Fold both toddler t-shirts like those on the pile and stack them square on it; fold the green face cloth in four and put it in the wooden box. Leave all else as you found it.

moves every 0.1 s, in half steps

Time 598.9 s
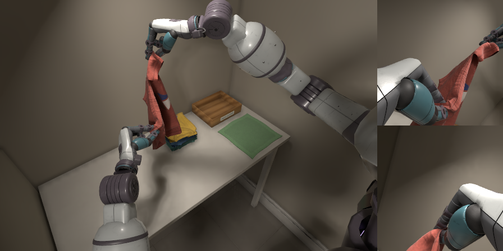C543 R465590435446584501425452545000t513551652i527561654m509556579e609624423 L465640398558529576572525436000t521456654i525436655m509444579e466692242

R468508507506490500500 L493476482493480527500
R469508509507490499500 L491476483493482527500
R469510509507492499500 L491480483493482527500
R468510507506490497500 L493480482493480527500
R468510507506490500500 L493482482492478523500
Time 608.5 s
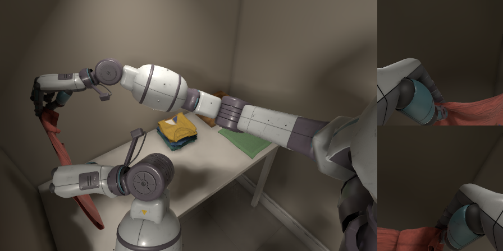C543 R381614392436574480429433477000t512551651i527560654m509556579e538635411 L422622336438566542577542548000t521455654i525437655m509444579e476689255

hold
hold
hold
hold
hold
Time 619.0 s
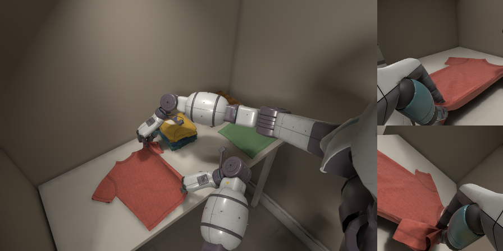C543 R444710444481598505417486446000t511552651i527559654m509556579e578651418 L494713388466588532589520540000t521455654i525437655m509444579e505695274

R479498482512500480500 L484502488506504474500e453494480
R479500482514500479500 L483502489506504474500e455494479
R479498482514502479500 L484504488507504476500e471500475
R481502481515502481500 L487506489507502476500e489506472
R483504482515502481500 L489506488507500476500
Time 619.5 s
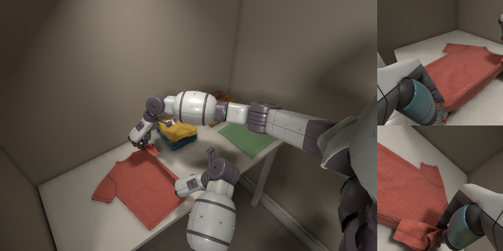C543 R440710440500599517416509446000t511553651i527559654m509556579e569646419 L491714386488591539593496538000t521455654i526437655m509444579e497695268

R483506482515502481500 L487506489507500476500
R482510483515502481500 L487510489507500476500e488506470
R482512483517500482500 L485510490509500475500e484504470
R480512484517500482500 L485512490510500476500
R483516482515502481500 L490514490509502475500
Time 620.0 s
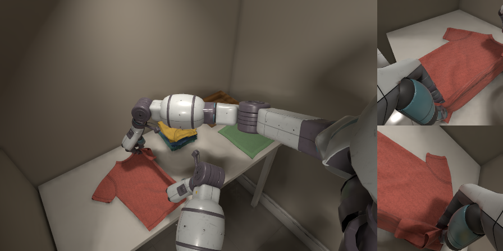C543 R436713436516594530419530450000t511553651i527559654m509556579e558643417 L489716383507589546589474536000t521455654i526437655m509444579e496696261

R484514484515502481500 L490512490507502476500
R485514485517502482500 L488510491508502477500
R482516484517502482500 L490512490509500479500
R485520485517502482500 L491514491510500481500
R485520485517500482500 L491514491510500481500
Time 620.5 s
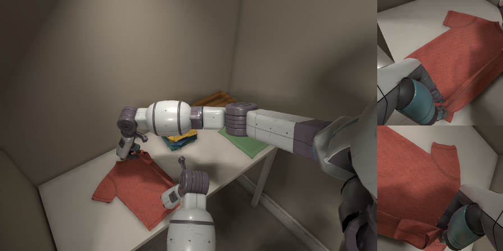C543 R433717433531585542424549457000t511553651i527559654m509556579e546642412 L487719381524582552583455533000t521455654i526437655m509444579e498699254

R488520486519500481500 L491514491509500479500e497506470
R489520488517502482500 L492512493510500481500e482500471
R491514491512502489500 L494508497507500487500e481496478
hold
R501500502
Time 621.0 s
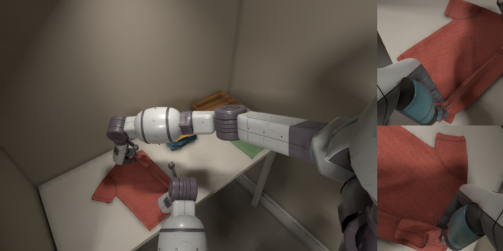C543 R431719432540577551429561463000t511553651i527559654m509556579e536640407 L486721381533576556577444530000t521455654i526437655m509444579e496699248

L504502500
hold
hold
hold
R497498499 L497502499
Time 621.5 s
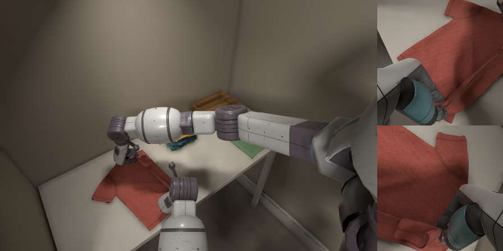C543 R431720432540577550429560463000t511553651i527559654m509556579e536641407 L486721380533576556577444530000t521455654i526437655m509444579e496699248

R497498499
hold
hold
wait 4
R499502498 L502500504
R495504496 L502500508
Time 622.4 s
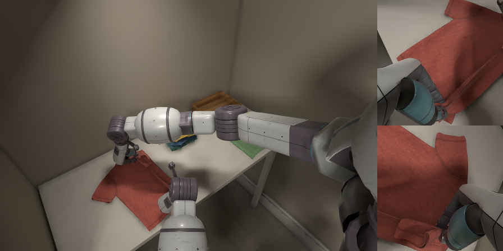C543 R431720431539577550429560463000t511553651i527559654m509556579e536641407 L486721381533576556577444530000t521455654i526437655m509444579e496699248

R494504494 L504502512
R493504495 L503502510
R494504497 L505502509
R494504497 L505502509
hold
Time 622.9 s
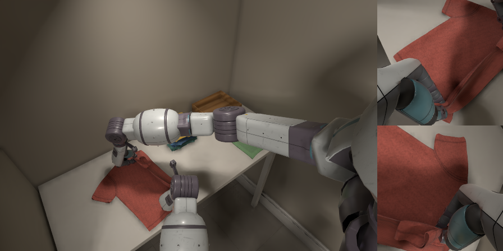C543 R429721430540577550429560463000t511553651i527559654m509556579e534641406 L487722383533576556577444530000t521455654i526437655m509444579e497699251

hold
hold
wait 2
R502502499
L501500502
R503502501
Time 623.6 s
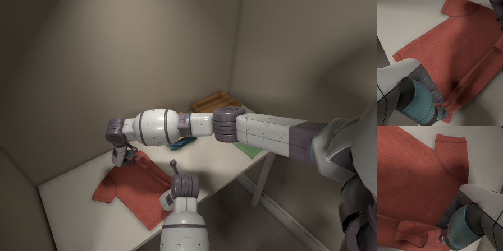C543 R430721430539577550429560463000t511553651i527559654m509556579e534641406 L487722383533576556577444530000t521455654i526437655m509444579e497699251

hold
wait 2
R500498500
Rt512514495i502485493m500499502 L503498501t503478492i503520491m500501502
R503498501t511499500i499503499m500498508 Lt502493497i500502498m500501507
R503498501t511485502i497518502m500500510 L503498501t501506499i497486500m500501512
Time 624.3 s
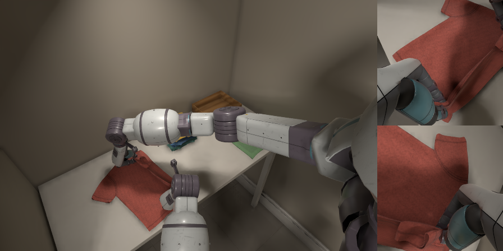C543 R430721430539577550429560463000t510553650i526560653m509555582e534641406 L488722384533576556577444530000t521455653i528436655m509445582e497699251

R504498503t512482503i497521502m500500508 L503498501t500510500i495480501m500500511
Rt512483503i497522501m500500507 Lt501512501i496482500m500500507
R501498502t503493501i499509500m500500503 L503498501t500506501i499493500
Rt500499500i500502500m500500502 Lt500502500
R503498501i500498500m500500501 L503500501
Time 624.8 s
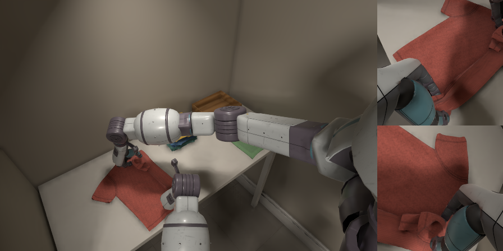C543 R430720430539577550429560463014t523534653i523583655m509555592e535641406 L488721384533576556577444530012t522465654i523419655m509446593e497699252

Rt499501500 Lt500499500
L503498501
hold
hold
Li500501500
hold
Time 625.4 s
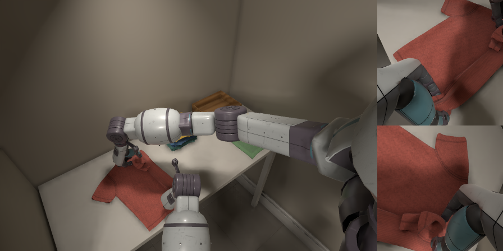C543 R431720431539577550429560463012t522535653i523581655m509555592e535641407 L488721384533576556577444530011t522464654i523419655m509446593e497699252

R496498497t499496500i499504500 L495500496t500503500i500497500
R486498491t499495500i499505500 L488498486t500506500i499494500
R478496485 L481498478e474496478
R473494480 L478496476e452488474
R474492478t500499500 L475494475e448486471
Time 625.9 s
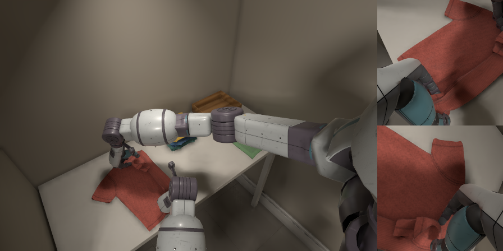C543 R426719428539577550429560463019t521530653i522586655m509555593e532641405 L485720380532576556578445530019t521470654i523414655m509446593e493698248

R473490476 L476490477e453484473
R474490478498500501500 L479490477498500501500e449480478
R474486478494498506500 L479488477495500503500e448478485
R475484475491498512500 L478486476492498507500e463484495
R477482474486498517500 L477482478487496509500e476488506
